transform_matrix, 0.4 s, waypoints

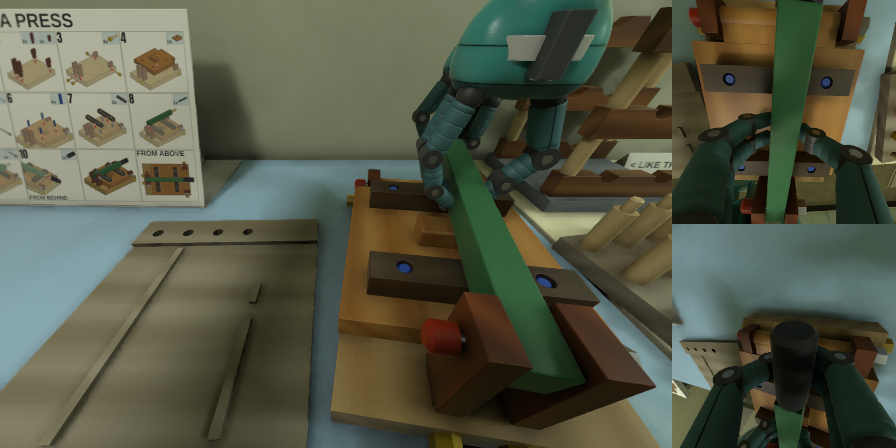R 521 -140 106, -7 37 -93, -11 -93 -36, 0, tips 0 2 138, 12 2 141, -12 4 142. L 390 -132 120, 0 -1 -100, -14 -99 1, 20, tips 0 19 144, 12 -18 145, -12 -19 146. Base. Head 0 40. Camera 192 0 242, 77 0 -64, 0 -100 0
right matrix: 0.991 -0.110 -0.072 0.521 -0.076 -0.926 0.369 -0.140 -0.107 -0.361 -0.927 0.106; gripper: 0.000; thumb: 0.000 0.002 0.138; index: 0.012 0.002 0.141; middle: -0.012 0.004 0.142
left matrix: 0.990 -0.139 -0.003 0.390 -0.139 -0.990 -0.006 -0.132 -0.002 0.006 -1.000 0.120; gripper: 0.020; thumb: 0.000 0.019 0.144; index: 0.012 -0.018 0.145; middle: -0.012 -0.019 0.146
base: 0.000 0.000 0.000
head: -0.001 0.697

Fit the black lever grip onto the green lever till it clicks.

right matrix: 0.992 -0.107 -0.064 0.526 -0.076 -0.926 0.369 -0.140 -0.099 -0.362 -0.927 0.111; thumb: 0.000 0.028 0.116; index: 0.012 -0.021 0.127; middle: -0.012 -0.023 0.126
left matrix: 0.991 -0.133 -0.004 0.391 -0.133 -0.991 -0.006 -0.132 -0.004 0.006 -1.000 0.114; gripper: 0.006; thumb: 0.000 -0.024 0.115; index: 0.012 0.017 0.127; middle: -0.012 0.018 0.126
head: 0.001 0.697
